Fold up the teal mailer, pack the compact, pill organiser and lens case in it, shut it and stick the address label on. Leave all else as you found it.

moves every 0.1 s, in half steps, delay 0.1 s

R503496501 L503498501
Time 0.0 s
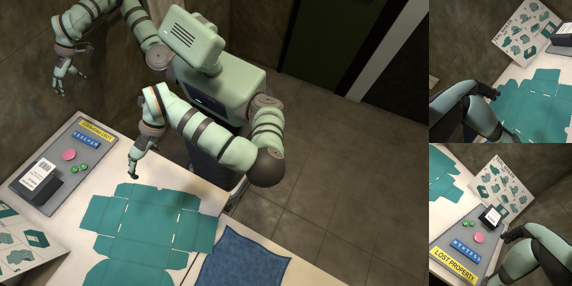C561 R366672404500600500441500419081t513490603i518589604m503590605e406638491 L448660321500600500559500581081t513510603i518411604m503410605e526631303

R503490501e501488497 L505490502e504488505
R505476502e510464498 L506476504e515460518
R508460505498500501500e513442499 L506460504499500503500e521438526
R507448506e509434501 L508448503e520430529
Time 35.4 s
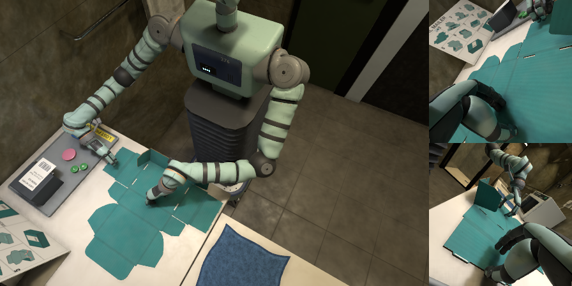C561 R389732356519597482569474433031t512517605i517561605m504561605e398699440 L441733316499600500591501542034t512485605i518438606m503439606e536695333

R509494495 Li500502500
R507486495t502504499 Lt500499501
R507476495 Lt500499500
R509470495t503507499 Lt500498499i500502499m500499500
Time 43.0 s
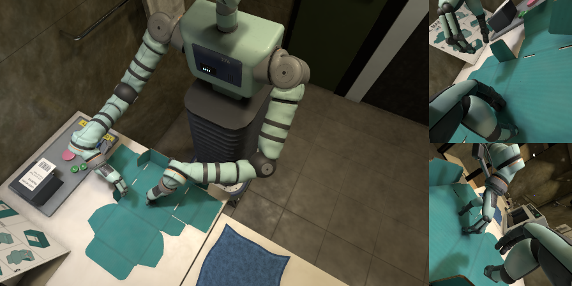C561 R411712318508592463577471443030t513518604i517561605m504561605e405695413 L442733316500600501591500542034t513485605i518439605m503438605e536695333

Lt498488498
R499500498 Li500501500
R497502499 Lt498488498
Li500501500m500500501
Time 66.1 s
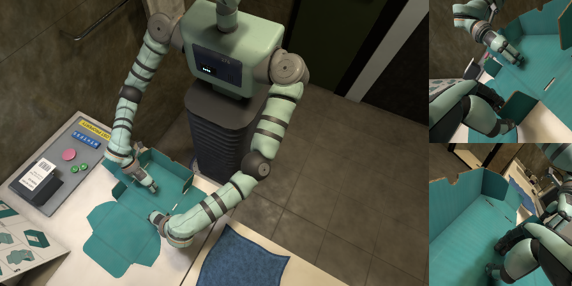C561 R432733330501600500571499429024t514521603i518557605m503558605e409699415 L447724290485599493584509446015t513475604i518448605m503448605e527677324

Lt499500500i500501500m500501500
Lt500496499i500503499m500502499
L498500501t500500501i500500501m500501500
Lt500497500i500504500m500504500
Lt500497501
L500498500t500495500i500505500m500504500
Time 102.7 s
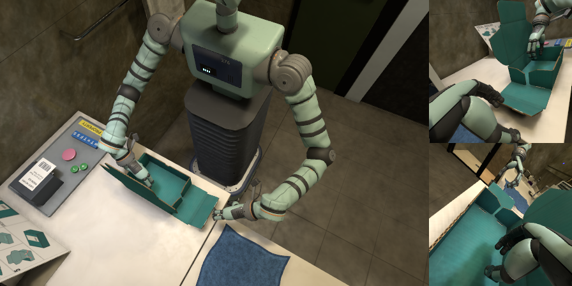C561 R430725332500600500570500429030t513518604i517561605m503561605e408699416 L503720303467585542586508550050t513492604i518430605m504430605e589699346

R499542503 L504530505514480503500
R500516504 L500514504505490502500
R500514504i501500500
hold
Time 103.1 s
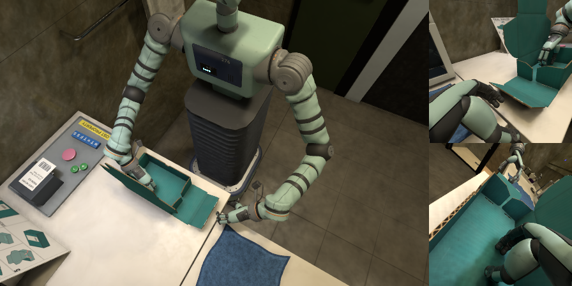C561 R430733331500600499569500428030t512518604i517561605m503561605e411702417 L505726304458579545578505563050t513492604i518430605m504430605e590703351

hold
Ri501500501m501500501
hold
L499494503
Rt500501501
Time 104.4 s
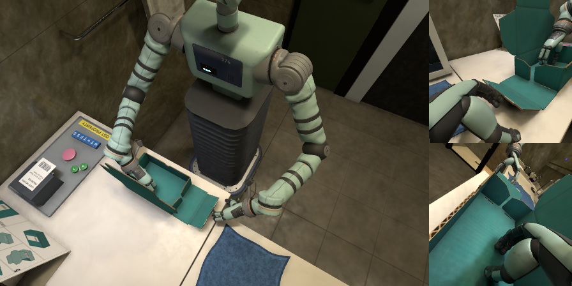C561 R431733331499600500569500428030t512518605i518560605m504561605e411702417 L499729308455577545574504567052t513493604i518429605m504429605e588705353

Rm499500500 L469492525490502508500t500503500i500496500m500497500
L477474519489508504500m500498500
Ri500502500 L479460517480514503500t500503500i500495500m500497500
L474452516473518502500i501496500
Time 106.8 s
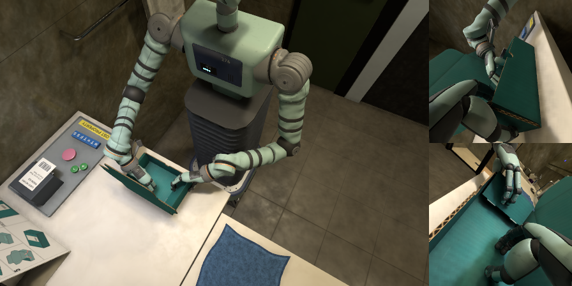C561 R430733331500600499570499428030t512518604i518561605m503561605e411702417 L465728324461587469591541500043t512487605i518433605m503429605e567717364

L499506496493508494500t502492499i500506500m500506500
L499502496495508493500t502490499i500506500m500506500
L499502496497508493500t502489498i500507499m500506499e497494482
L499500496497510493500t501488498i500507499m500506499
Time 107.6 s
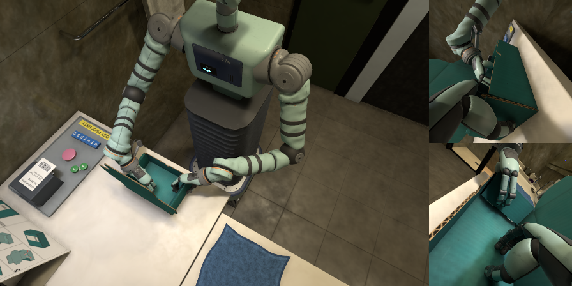C561 R430733331500600500570500428030t513518604i518561605m503561605e411702417 L465729322466588467594528479025t514478604i518442605m503438604e568712353

L502498495492530495500t500486496i500510498
L504498494497532503500t500485496i499511497m500506499e514472465
L506498493500532506500t500485496i499513497m500507499
Rt503500501i500501501m501500500 L505496492502530510500t500485495i499515496m501507498
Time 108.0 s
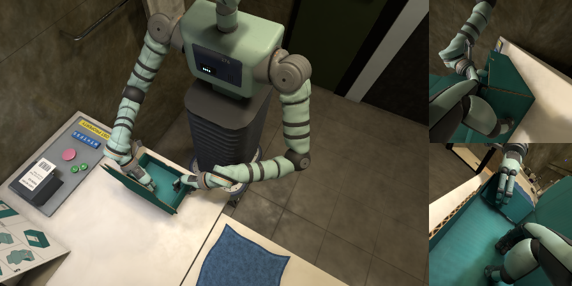C561 R430733331500600500570500428030t513518604i517561605m503561605e411702417 L465729321461587470587524457019t515473603i517442605m503441605e570706344

L503494492502520510500t499485495i500517495m501508497
L502494495503508507500t498485495i500518494m501509497
L501494497502502506500t498484494i500519493m500509497
Rt503499500
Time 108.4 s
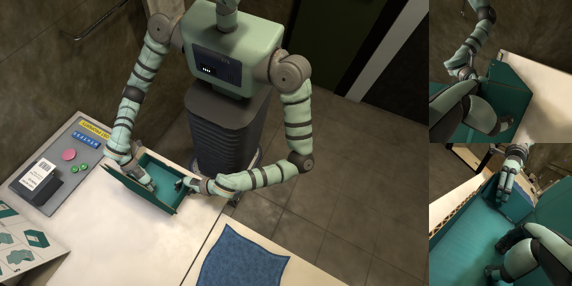C561 R430733331500600499570500428030t513519605i517561606m504561605e411702417 L465729321453585477579530447016t516471603i518443605m504443605e571703340

Ri500500501 Lt498482493i499519493
Ri501500500
Ri501500500 Lt498480492i499519493m500508497
Rt502499501
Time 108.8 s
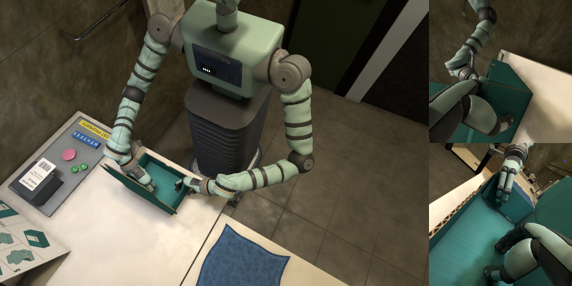C561 R430733331500600499570499428030t514518604i518561606m504561605e411702417 L465729321452585477579530447014t515471603i517445605m504444605e572703341

Lt499477490i500522491m500511496
Rt501499501
Lt499476489i501523491m501511496
Lt500475488i501522490m501511495
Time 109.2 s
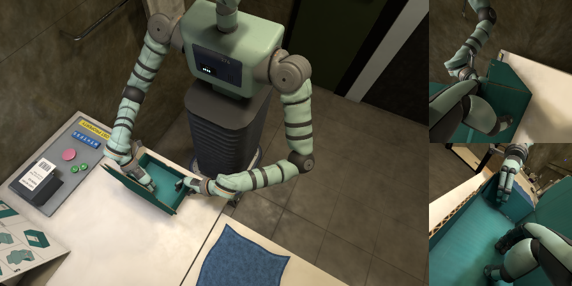C561 R430733331500600500569500428030t514519605i518561606m504561605e411702417 L466729321452585477579530447012t514470603i515446605m503446605e572703341

Rt501498500i500499500 Lt500474487i503522490
hold
Lt499477489i499518492m500508496
Rt500498500 Lt499481492i503516494m500507497
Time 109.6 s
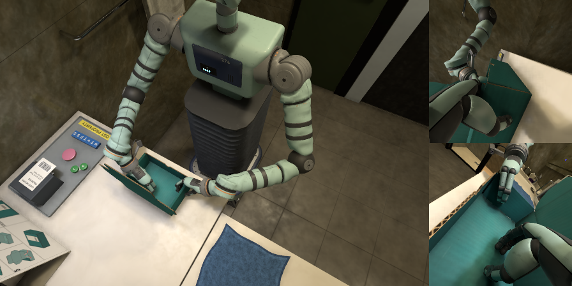C561 R430733331500600500569500428030t513518604i518561605m504561605e411702417 L466729320452585477579530447009t513470603i514448604m504447604e572703341

L500502500t499482493i502515494
L501512502t497487495i498510496m500505498
Rt500499501 L499518503500502500500i498510496
L498522501t498489496m500504498
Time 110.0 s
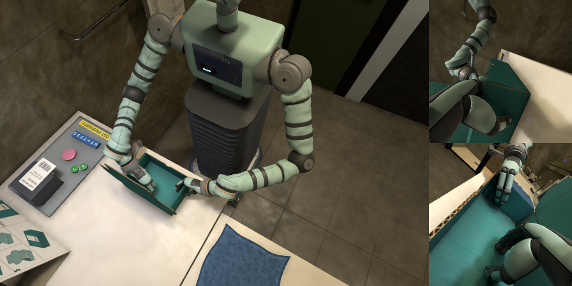C561 R431733331500600499569499428030t513518604i517561605m504561605e411702417 L466730320452584477579531447009t512469603i518449604m503447604e572703341

L498526501t500491497i500509497
L497528499t504489497i500507498m500502500
L497526499t505490497
Lt505490497i500504499
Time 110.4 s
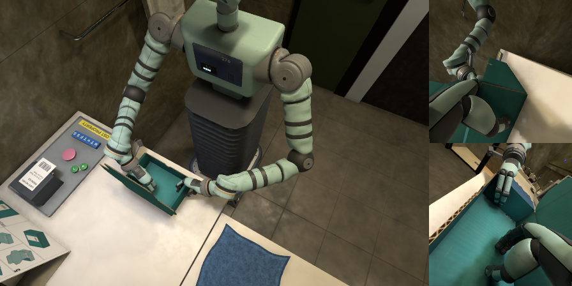C561 R431733331500600499569500428029t512519605i517561605m504561605e411702417 L466731321452585477580530448007t509470602i517452603m503449604e571703341

Rt502497501
hold
Rt502496500
Ri501498499
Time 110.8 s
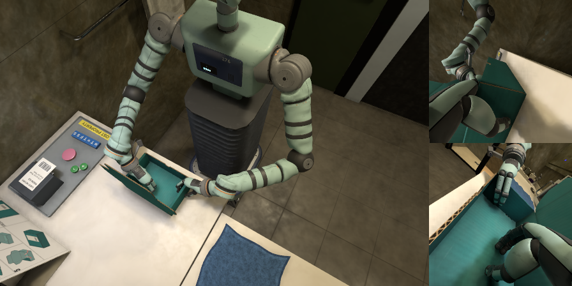C561 R431733331500600499569500428029t512519605i517561605m504561605e411702417 L466732321453585477580530448007t509470602i518452603m503450604e571704341

hold
Rt503496501i501498500
Rt502499500i500499500
Rt501505500i500497500m500498500 Lt503493498i500502499
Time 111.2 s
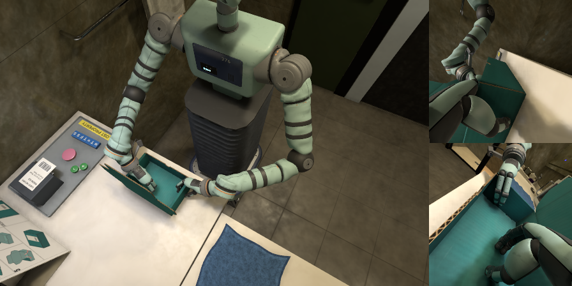C561 R431733331499600499569500428029t512519604i518560605m504561605e411702417 L466732321453585477580530448007t509470602i518452603m503450604e571704341

Rt501510498i499494499m500496499 L497512499500502500500t501498500i500501500
Rt502512498i499493499 L497506499497500499500t500501500i500499500m500499500
Rt502511498 L497500499497500499500t500501500i500499500m500498500
Rt501504500i500495500 L498494501497500497500t500502500i500498500m500497500
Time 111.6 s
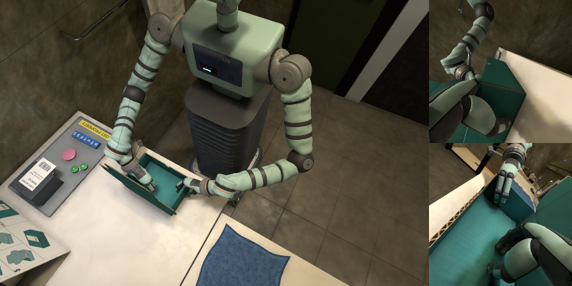C561 R431733331500600499569499428019t513526603i517559604m504557604e411702417 L466731321455586475581528448009t509471603i518451604m503449604e571703341

Rt500497501i500498500m500501500 L498488501499500496500t500502500i500497500m500497500
Rt499489502i500503501m500504501 L496484501499498496500t503501502i500495502m500501502
Rt499487502i500504501 L497488503t503499502
Rt499486502i500504502 Lt503498501i500496501m500503501
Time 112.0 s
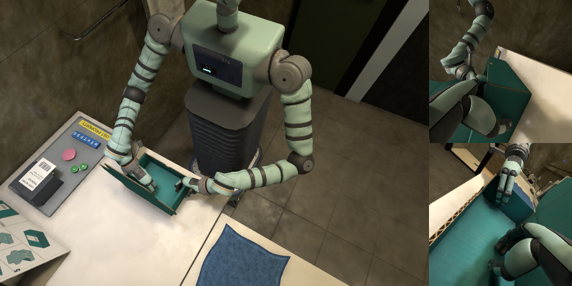C561 R431733331501600499570499428019t513527603i518558604m504559604e411702417 L465729320457587474582525449014t511473604i518447605m503447605e571702340

Rt499486502i500504502m499502501 Lt502495500m500506500
R498498501500500500500t499486502i500504502 L498498501t501499500m500506500
Rt499488501i500505501 Lt501500500m500506500
Lt501495499i500502500m500501499
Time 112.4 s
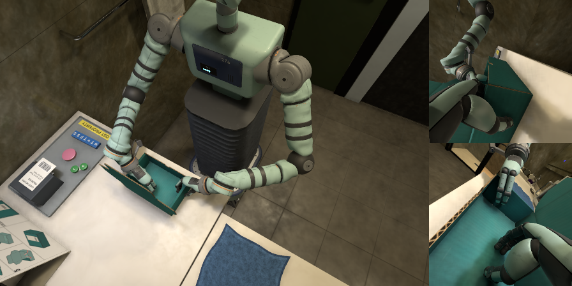C561 R431733331501600499570499428033t512515605i518561606m503561605e411702417 L465729320457587474582525449012t512473605i518444605m503451606e571702340

Rt500496501 Lt501493498i500503499
Li500504499m500501498
Rt500500501 Lt501492498i500504499m501504498
R498508505t501502500i500499500 L503498503t502481493i499511497m501510496
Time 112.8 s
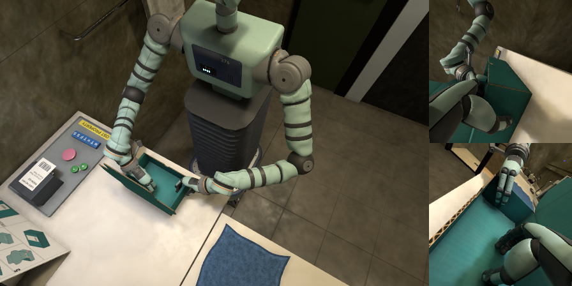C561 R431733331501600499569499428038t512511605i518563606m503561605e411702417 L465729320457587474582525449009t512470604i518447604m503450606e571702340

R495518508501500502500t501503500i500498500 L504498505501500502500t504470485i499518493m501514493
R495520508t501504499i500497499 L503498503499502503500t505469483i499518492m501516492
R497520508t501505499 L501496502501502502500m501517491
R498520505502500499500i500495499 L501496502501502504500
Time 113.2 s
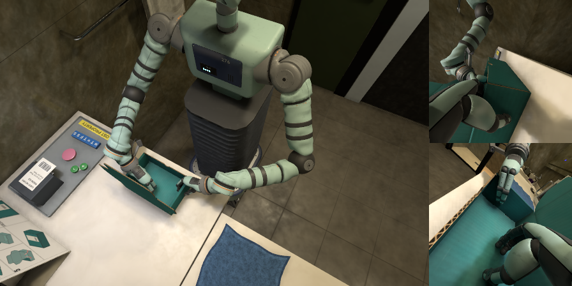C561 R430733331500600499569500428037t512513605i518564606m503561605e411702417 L466729321456586474581526448004t512467604i518451604m507450606e571702340

R498520505t501506500 L501494502501502504500
Rt501507500i500493500m501500500 L502494499501502504500t506470483
Rt501508500 L502494499503502507500
Rt501509500i500492499m501499500
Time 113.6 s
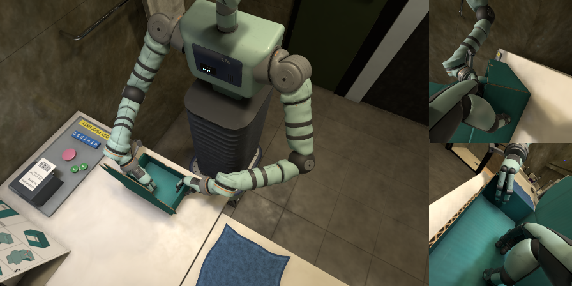C561 R430733331500600500569500428037t512513605i518565606m503561605e410702417 L466729321454585476580528447004t511467604i518451604m499451606e572702340

Ri499491499
Rt502510499i499490499
hold
Rt502510499m499500500 Lt505472486i499515493
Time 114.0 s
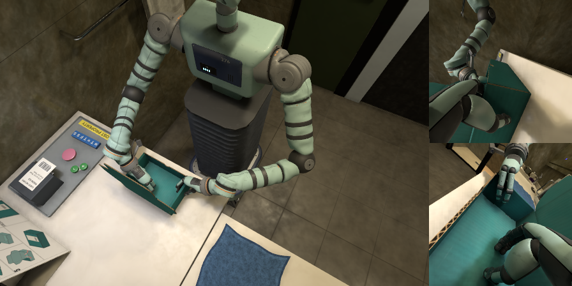C561 R430733331500600500569501428031t512515605i517557605m504561605e410701417 L466729321453585476580529447004t511467604i517451604m500451606e572703341

Ri500498500 L502496499t502487495i500507497m502507497
Rt502511499i500499500 L502500499t500501500i501500500m499500500
L502504499i501499500m500499500
Rt502512499i501500500 L502508499t500501500i500499500m500498500
L502508499501502502500t501502500i500498500m500498499
Rt503512498i501500500 Lt501503500i500497500m499497499
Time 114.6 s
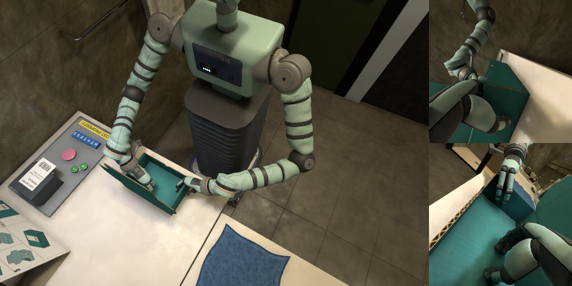C561 R430733332500600500569501428031t512516605i517558605m503561605e410701417 L466730321452585476579530447009t510470604i518449604m500448607e572703341

L501502497t502512500i500489501m501491499
Ri501500500 L501498497t502506500i500492501m502497500
R502488506t502512498 L501466502505496492500t501507500i500489500m502496499
R501444508i500501500 L500420506509490477500t501504500i500490500m503497500
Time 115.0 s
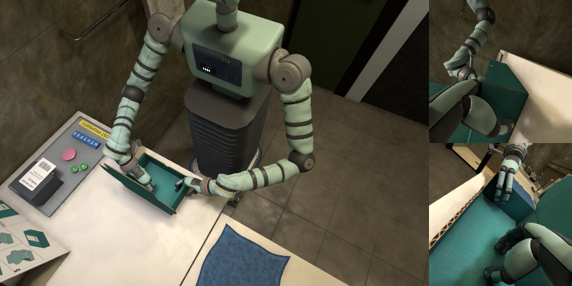C561 R430733332499600500569501428031t513517605i518559605m503561605e410701417 L466730321452584477579530447024t512478604i518440605m500442606e572703341

R497404510t500499500 L503406503511486472500i500496500
R497396516497502499500t499493501 L508420499513480478500t500498500i500501500m502501500e484448453
R486420525497510499500t498486501i500506500m500505500 L514448492515474484500t500496500i500509500m501504500e494468472
R469454535500520500500t499483501i500512500m500511500 L521474481517470489500t500499500i500507500m500501499
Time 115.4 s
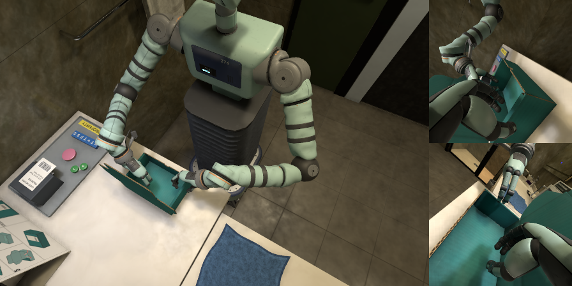C561 R429717333500600500569500427023t514524604i518560605m503561605e403696417 L467713321470593480589520458032t513481604i518433605m503440605e570692329

R454480543502528499500t499481500i500516500m500515500e477500547 L524488474519468493500t501490498i500506500m500504499
R449492547500534500500t500483500i500516500m500516500e483508558 L524490472519468493500t500499500i500501500m500502500
R448496548500536500500e485506561 L525492471518468491500i500504500
R446498548502536499500t500494500e487504561 L526492473516468492500t500493498i500507498m500502499
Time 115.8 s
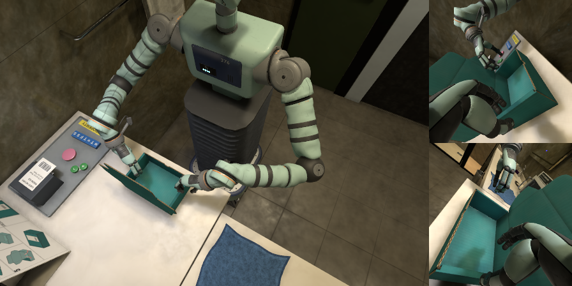C561 R420711342500600499553500415060t513504604i518576605m503576605e398695427 L473710315481597487597517483019t513474603i518441605m503444605e573688327

R446498548500536500500 L526490473517468494500t500502500i500500501m500500501
R446498548500534500500 L524492474517468494500t500500501i500500501m500501500
R440498544500534500500 L516494481511478494500t500505502i500499501m500499501
R431500537500536500500e495498544 L506496493i500502500
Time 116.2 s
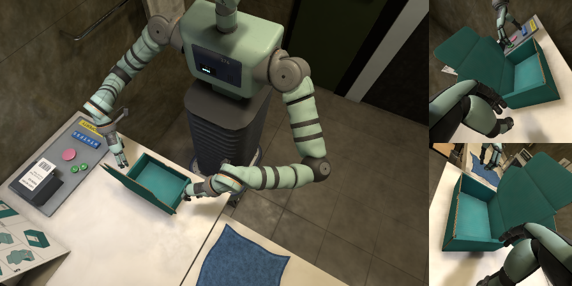C561 R408711352500600500527500404071t512498604i518581605m503581605e395695441 L478708309488599497599512510018t513474604i518443606m503445605e576684326

R419502529502536499500e498498533 L503498501502498499500m500499500
R410504521503536501500e495494521
R403504515501536502500e494492513
R399504515500534500500e494494507
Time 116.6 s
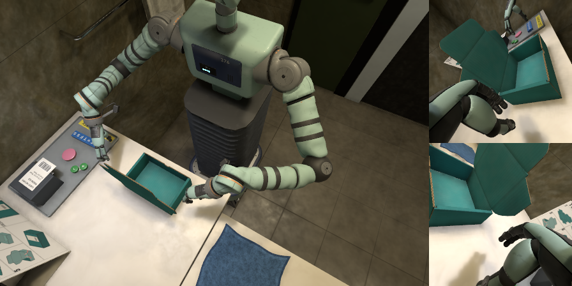C561 R390711359501600500500500400071t512498604i518581605m503581605e394694449 L479708309490599499598510514020t513477605i518445606m503444605e576684326

R399504515501534502500
R401506514499534503500
R401512514499526503500
R404522517501518502500
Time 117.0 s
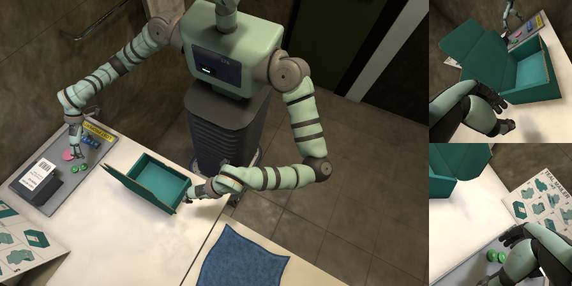C561 R367713362501600500474500404071t512498604i518581605m503581605e392692451 L479708309490599499598510514020t513477605i518445606m503444605e576684325

R406532518501510502500
R411538519
R439528515
hold
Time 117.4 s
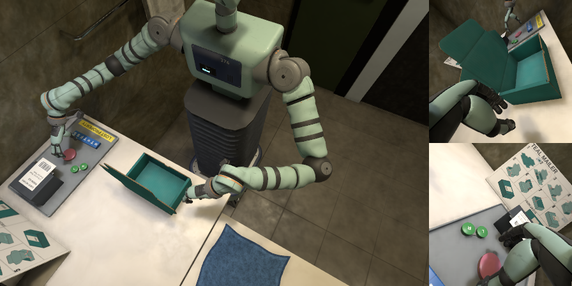C561 R345720366501600500465500406071t512498604i518581605m503581605e390690448 L479708309490599499598510514020t513477605i518445606m503444605e576684325

R500498500
hold
hold
hold
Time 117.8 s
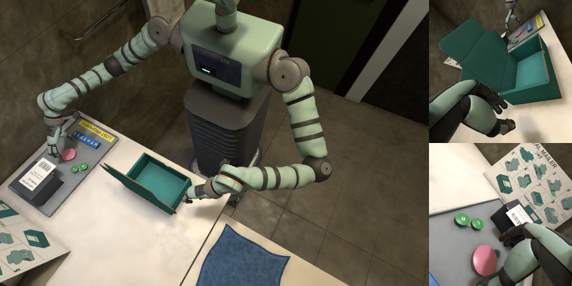C561 R342722366500600500465500406071t512498604i518581605m503581605e390690448 L479708309490599499598510514020t513477605i518445606m503444605e576684326

hold
L504498500
hold
hold
R495518493 L503498501
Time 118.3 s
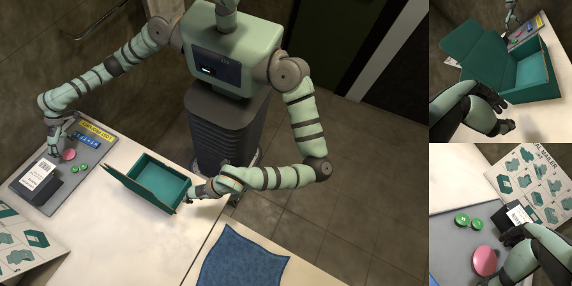C561 R342722366500600500465500406071t512498604i518581605m503581605e390690448 L479708308490599499598510514020t513477605i518445606m503444605e577684326

R489540487
R491544488
R498536494
R502518499
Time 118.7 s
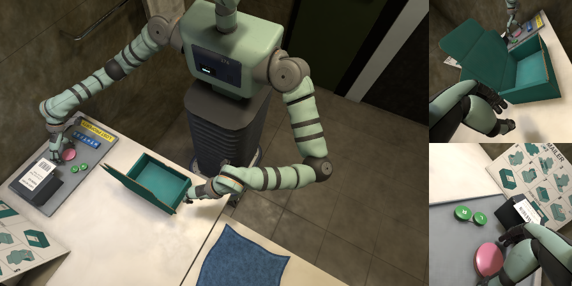C561 R340730364500600500465500406071t512498604i518581605m503581605e391691444 L479708308490599499598510514020t513477605i518445606m503444605e577684326

R503504501
hold
Rt500503500i500496500m500497500
Rt500505500i500494500m500495500
Rt500505500i500494500m500495500
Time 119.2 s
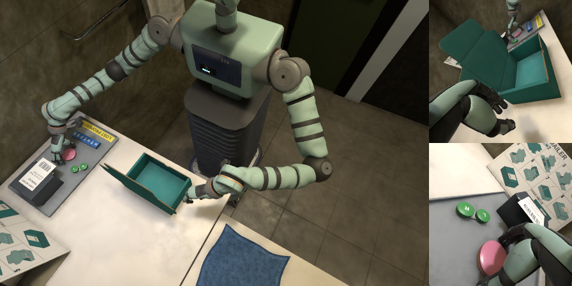C561 R340732364500600500465500406070t512498604i518580605m503581605e392692443 L479708309490599499598510514020t513477605i518445606m503444605e577684326

Rt500505500i500494500m500495500
Rt500505500i500494500m500495500
Rt500505500i500494500m500495500
Rt500505500i500494500m500495500
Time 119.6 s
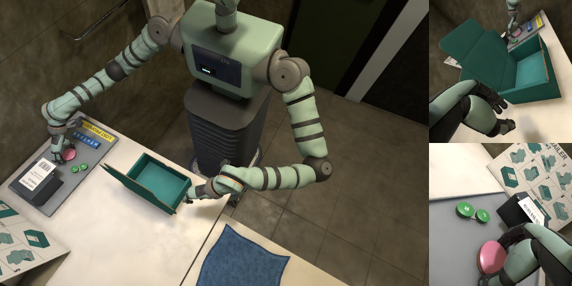C561 R340732364500600500465500406056t513504604i518572605m503574605e392692443 L479708308490599499598510514020t513477605i518445606m503444605e577684326

Rt500499500i500499500m500495500
Rt500499500m500495500
Rm500495500
Rt500505500i499497500m501500500
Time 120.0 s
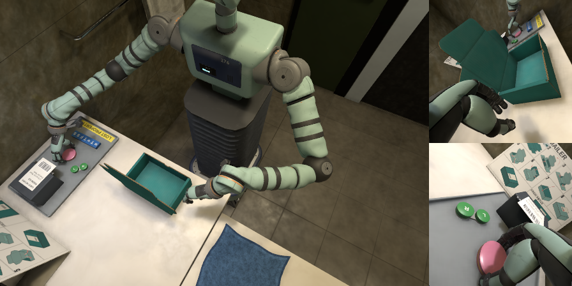C561 R340732364500600500465500406053t513504604i518570605m503568605e392692443 L479708308490599499598510514020t513477605i518445606m503444605e577684326

Rt501513500i499492500m500498500
Rt501521498i499488499m500496499
Rt501521498i500488499m500494499
R503494501t501521497i500486498m500493498e503504492
R507478502
R512460504
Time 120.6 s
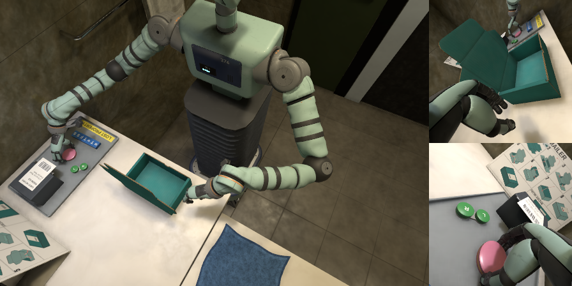C561 R340732364500600500465500406049t512507604i518569605m503568605e392693443 L479708309490599499598510514020t513477605i518445606m503444605e577684326

R524444508
R534440511
R523460510
hold
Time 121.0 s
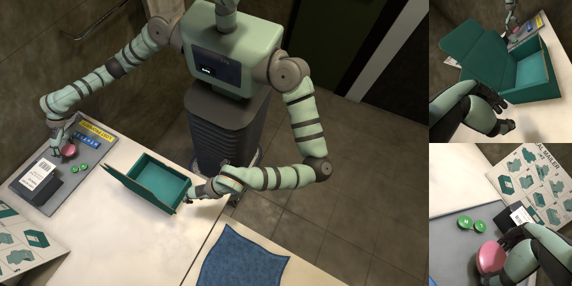C561 R345721365500600500465500406048t512507604i518569605m503567605e391691447 L479708308490599499598510514020t513477605i518445606m503444605e577684326

R502496499
hold
R503496501
hold
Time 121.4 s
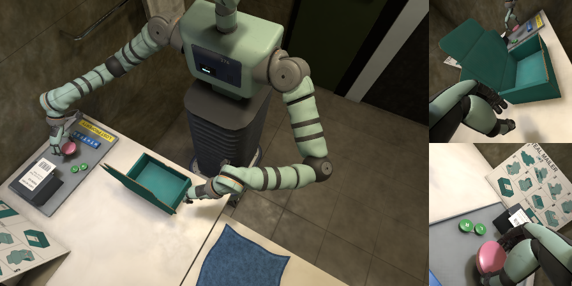C561 R346720365500600500465500406048t512507604i518569605m503567605e391691448 L479708308490599499598510514020t513477605i518445606m503444605e577684326

R527492498500492500500
R569484491502478499500
R599480486503470501500
R609480484502468499500
